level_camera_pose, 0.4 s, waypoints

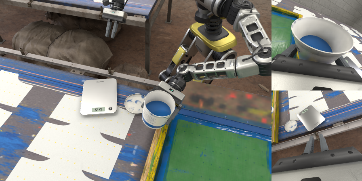R -146 666 929, -27 72 -64, -92 0 39, 20. L 58 721 492, -61 32 -73, -79 -16 59, 105. Camera 858, -2 76 65, 100 3 0
R463667482473572436408500539020 L514680373439532427421484559105

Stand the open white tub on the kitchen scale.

L484681396427533439434493575095
